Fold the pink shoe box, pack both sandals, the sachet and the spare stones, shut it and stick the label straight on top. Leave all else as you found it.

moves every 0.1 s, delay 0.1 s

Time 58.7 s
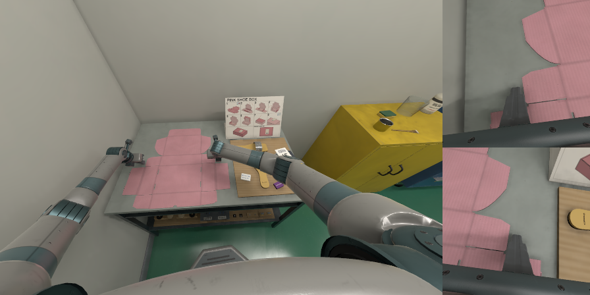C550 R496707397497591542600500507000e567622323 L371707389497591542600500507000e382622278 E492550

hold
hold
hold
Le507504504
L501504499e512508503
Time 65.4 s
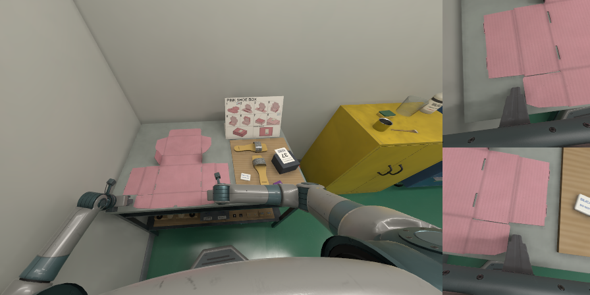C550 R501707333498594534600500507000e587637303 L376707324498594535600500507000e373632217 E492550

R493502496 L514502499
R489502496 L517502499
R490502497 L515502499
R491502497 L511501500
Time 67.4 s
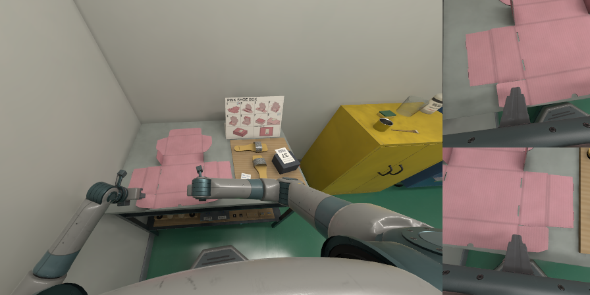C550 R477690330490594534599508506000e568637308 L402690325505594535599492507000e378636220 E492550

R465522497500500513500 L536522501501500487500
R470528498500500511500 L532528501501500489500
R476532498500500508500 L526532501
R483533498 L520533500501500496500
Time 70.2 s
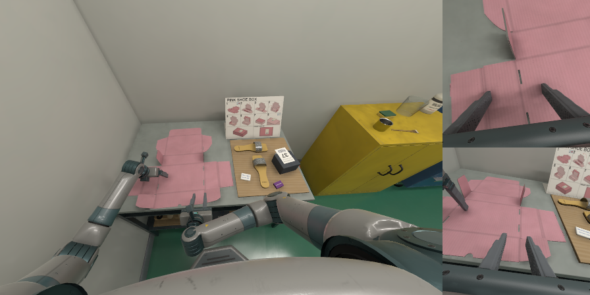C550 R474687326495556583600499507045e558644296 L402706363498593537600500506116e391641253 E492550

R500503502500500501500
hold
hold
hold
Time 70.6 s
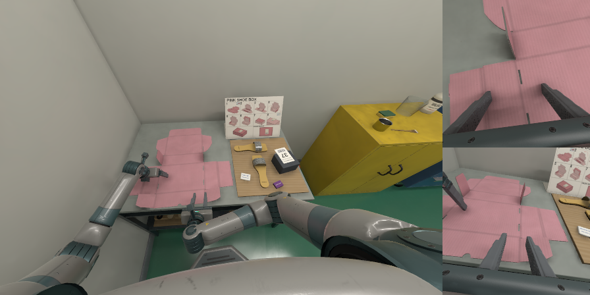C550 R474690328494556583600500507045e558644297 L401706364498592538600500506116e391641254 E492550

R519503505489500499486
R539506511478499498472e544487518
R555509516469499497500e563479526
R561509517466498497484e567473528
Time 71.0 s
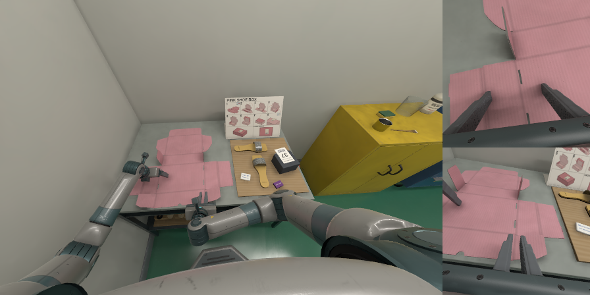C550 R481691330495566575600499507017e564643299 L402706364498592538600500506116e392641255 E492550

R560510516465498497500e565471525
R556511515467498498500e560470521
R544519512473499499500e545477513
R530527508482499499500e529487505
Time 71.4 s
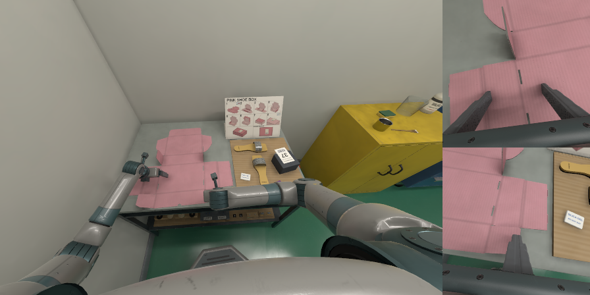C550 R499695335496589545600499509000e584635307 L401706364498592538600500506116e391641254 E492550

R516532503490500500500e513497498
R507531501
R502522500498500500500
R501511500
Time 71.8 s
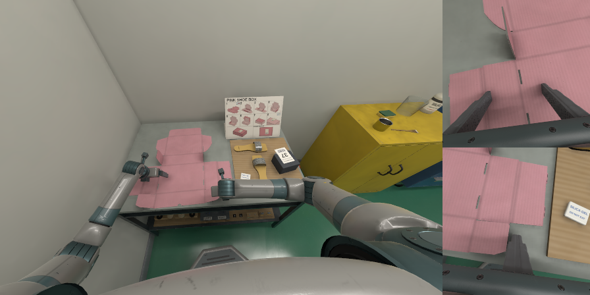C550 R505704336496594534600500510000e591632308 L401706364498593538600500506116e391641254 E492550

hold
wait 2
R496500499
R492500499
R489501498
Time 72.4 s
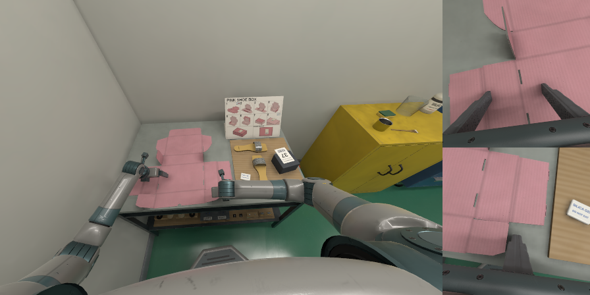C550 R505706337496594534599500510000e591633307 L401706364498592538600500506116e391641254 E492550

R488499498
R489492498
R489484498
R485477498
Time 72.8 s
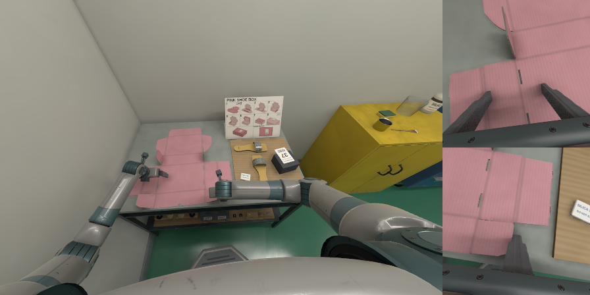C550 R502705336497594534600500510000e587633307 L401706364498592538600500506116e391641254 E492550

R483475498
R479475498
R478477498
R475480498e478498510
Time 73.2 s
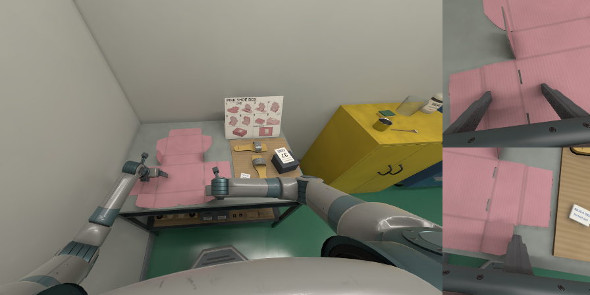C550 R498699336497594534600499510000e584633309 L401706364498592538600500506116e390641254 E492550

R473483498
R468486497500500503500
R464490497500500505500
R461492496500500508500
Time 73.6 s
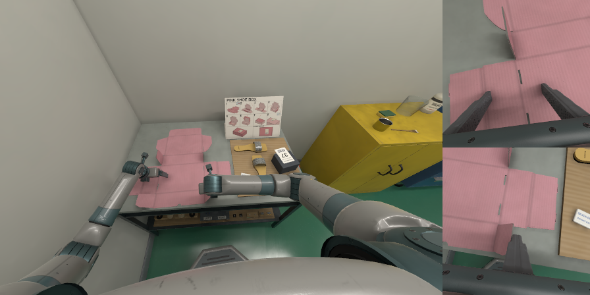C550 R491692335496594534600500510000e577632312 L401706364498592538600500506116e391641254 E492550

R459497496499500510500e481505497
R459503496499500512500e486506494
R460510496499500514500e490508491
R464518497499500514500
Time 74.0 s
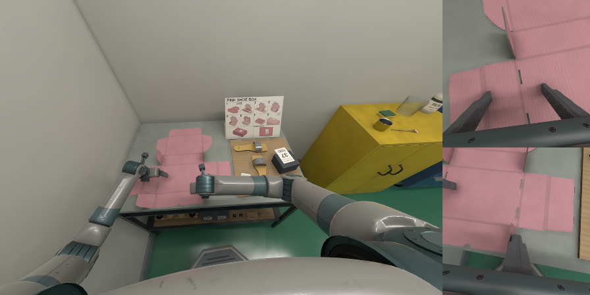C550 R476692333486593533599512510000e570635310 L401706364498592538600500506116e391641254 E492550

R468525497499500512500
R474531497499500509500
R480534498 L501507498
R487528498500500503500 L501499496
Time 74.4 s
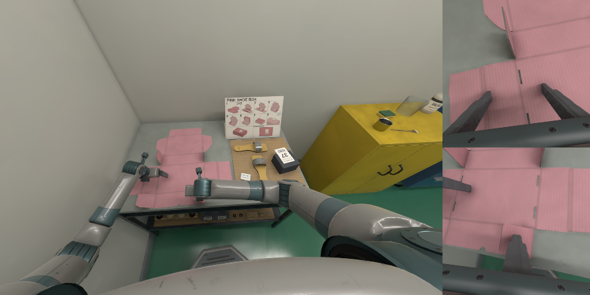C550 R467698333475591532597523509000e568638307 L401706364498592538600500506116e391641254 E492550

R493519499 L499490493499499500475
L492484480
R501503498 L483481465499498500460
R506492499500500499500e503495506 L475485449
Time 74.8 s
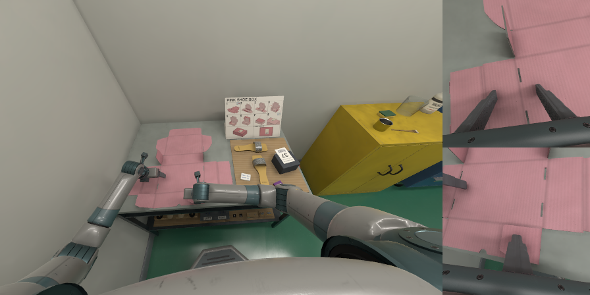C550 R464704332473591532596526509000e567640303 L401705361498593537600500506091e390641252 E492550

R510479499500500498500e505492511 L470491440499498500466
R511463500500500496500e504488517 L467494435498499500500
R509453500500500495500e498486519 L467495434498499500471
R503455500501499494500 L469497436498499500500e475482443
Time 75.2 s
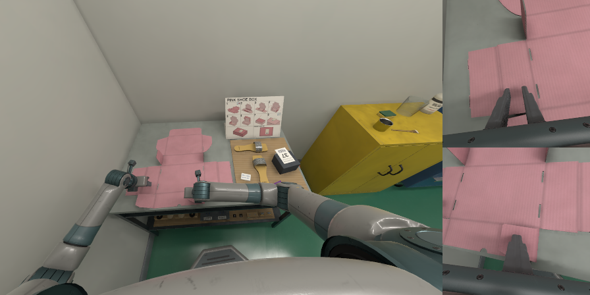C550 R466700332474591532597524509000e568638305 L392701344497593536600500508027e381638235 E492550

R497466499501500493500 L471502442
R494495499501500493500 L479512458499499500500
R496524499500500493500 L488520476499499500500
R499545499500500493500 L497522491
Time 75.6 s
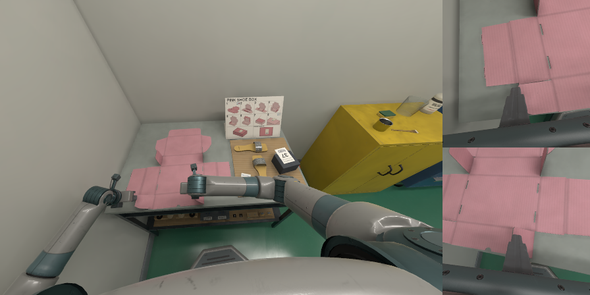C550 R466688332480592533598518510000e563635310 L382702325497594535600500509000e374633218 E492550

R502553500501500494500e488509488 L501518498
R502545499
R502534499
R501520499
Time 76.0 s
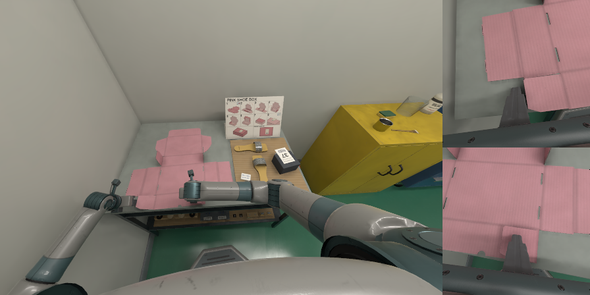C550 R465703332487593533599511510000e559638306 L382707323497594534599500510000e375634216 E492550

L501503499
hold
hold
R501514499 L505502498
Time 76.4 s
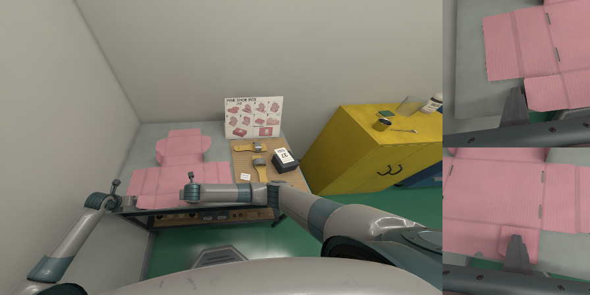C550 R464705333486593534599511510000e558638307 L381708324496594535599500510000e374634218 E492550

R501512499 L509501497
R501511499 L513500495
R501510499 L515497495
L515489496499499499500
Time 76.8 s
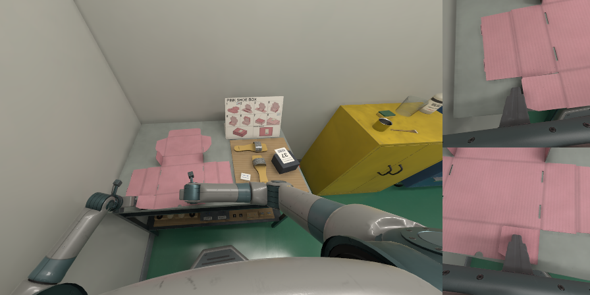C550 R465705333487593534599510510000e558638307 L383707323495594535599501510000e375634217 E492550

R501510499499500500500 L514480498
L516475499
L519473500
L522474501500501499500
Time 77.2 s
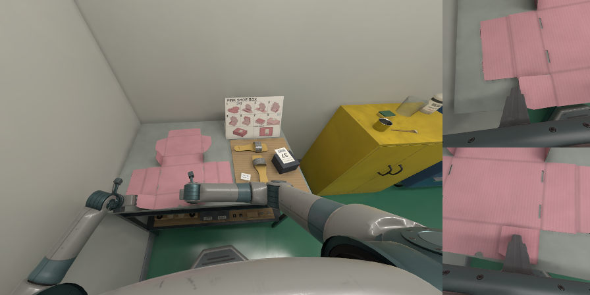C550 R465705333487593534599510510000e558638307 L387701323495594534599501512000e376634216 E492550

L524476501
L526479501
L528482502
L534486503500501496500
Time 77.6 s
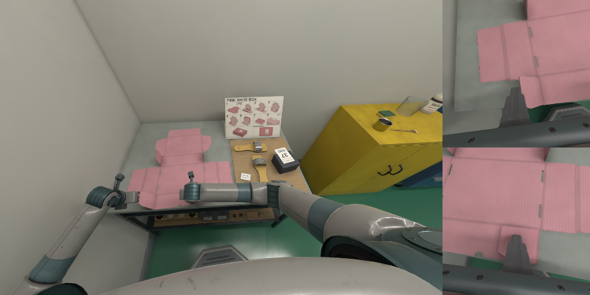C550 R465705333487593534599511510000e558638307 L393693323495594534599501511000e376635218 E492550

L539490504500501493500
L542495505501500490500
L543500505501500488500
L542507504501500487500
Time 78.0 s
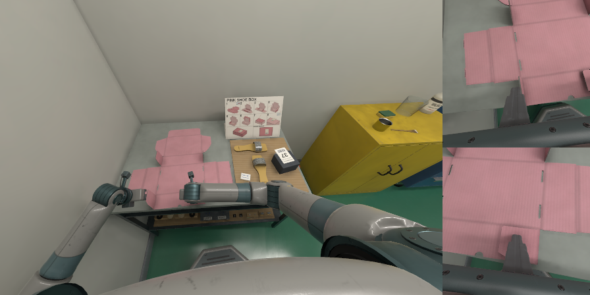C550 R465705333487593534599511510000e558638307 L407691325504594535599492511000e380639221 E492550

L540514504501500486500
L536522503501500487500
L531528503501500489500
L525533502
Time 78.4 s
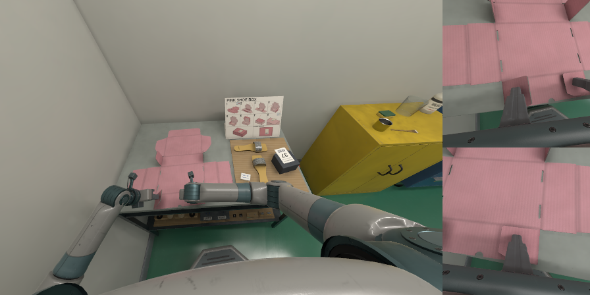C550 R465705333487593534599511510000e558638307 L417695326516592536597479511000e385641220 E492550

L519533502
L512525500
hold
R502509499 L501504500
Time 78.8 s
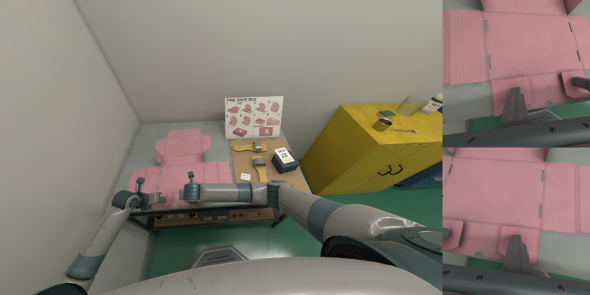C550 R465705333487593534599511510000e558638307 L423705327520591537596475511000e390645220 E492550

R502505499499500501500 L500499499
R506490498499500504500 L495485499500500501500
R510474497500499507500e526497505 L490468499500500503510
R513459495502500507500e527494507 L487451504500500506509
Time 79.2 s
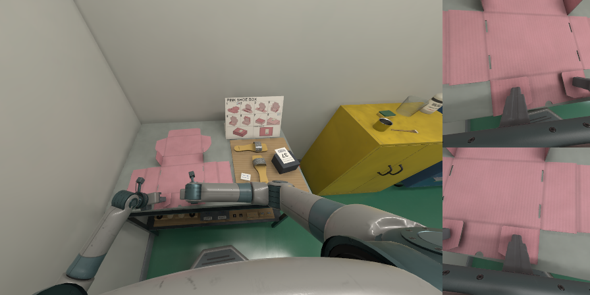C550 R466703332484593533599514510000e562638306 L422701326519591537596476511011e390644218 E492550

R511450493505500505500e519492509 L489444509500500509516
R508451492508501501500 L490449519500500511500
R505455492512501496510 L489460527500500512540
R505463492516502493508 L484478536500500511532
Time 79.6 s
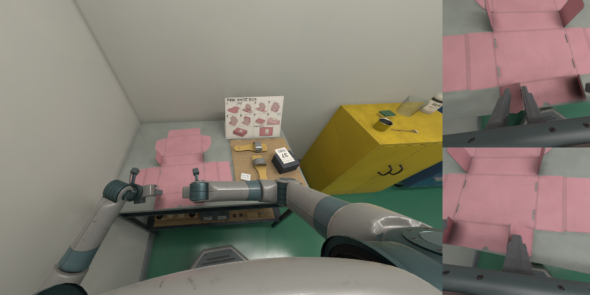C550 R469689330480590538598517511000e566637308 L418687330511592537598484510041e386642224 E492550

R508471491519502492516 L481494540500500509535
R513482489523502494500 L478506542500500508500
R517490489525502496523e496506492 L478512542501500507528
R520497488526502497500e501508489 L480517541501500506500
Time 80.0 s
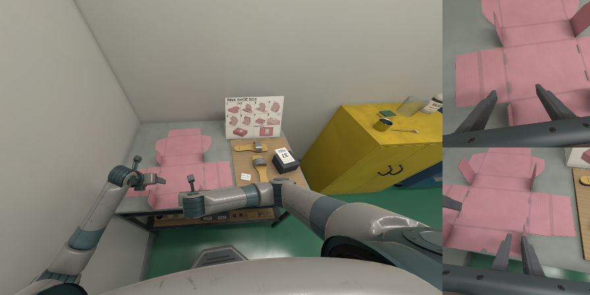C550 R472680327487581557599507511035e562637307 L412685342501593536599495511105e386641237 E492550

R521501490526501498508e502508489 L483522538501500505500
R518506493523501498500e503508489 L486531535
R515510498519501498500 L490537530
R510514503513501499500 L495542524
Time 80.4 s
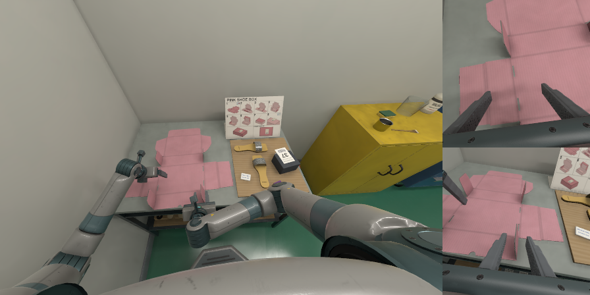C550 R477681325490563577599502511045e562639304 L406692355497593537599499510116e388641247 E492550

R506517507508501499500 L497541519
R503520511 L499536512
R501520513 L500529506
R501515510 L501518501
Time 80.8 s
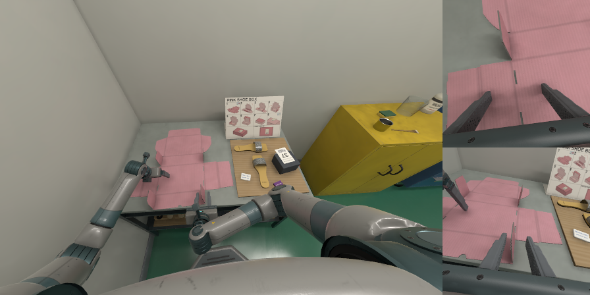C550 R479687328492556583599500510045e563641301 L405706361496593537599500510116e393642252 E492550

hold
hold
hold
hold
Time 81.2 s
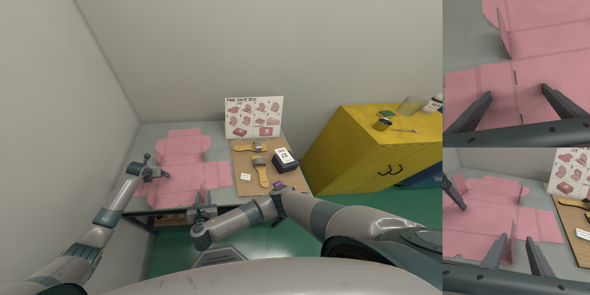C550 R479690330492556583599500510045e563641302 L404706362496592538599500510116e393643253 E492550

hold
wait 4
R501499501500499500478
R501499502500499500460
R502499503500499500460e503496506
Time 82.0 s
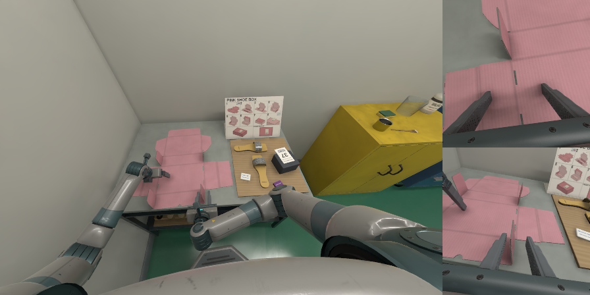C550 R479690330492556583599500510040e563641302 L404706362496592538599500510116e393643253 E492550

R502499503
hold
R501499502500499500500 L502509498499500500500
R501500501
